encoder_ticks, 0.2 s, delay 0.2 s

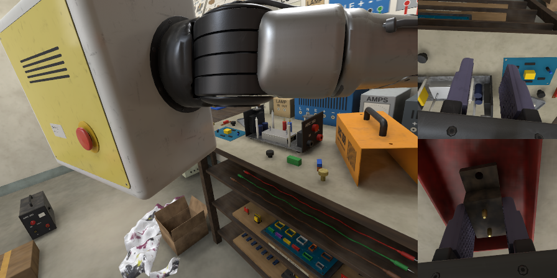R joints 76 66 -98 55 98 -69 -114, 508 -656 45, 0 0 -100, -98 -21 0, 33. L joints 81 38 -75 122 88 -101 54, 421 130 223, 0 0 -100, 48 88 0, 32. Torso joints 319. Base. Camera -211 -380 395, 71 60 -37, 59 -79 -16
2909,2798,934,2674,3160,1259,750,33,2964,2484,1190,3438,3052,896,2664,32,319,0,0,2048

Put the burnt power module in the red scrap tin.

2889,2789,937,2658,3166,1273,742,46,2964,2484,1190,3438,3052,896,2664,32,319,0,0,2048
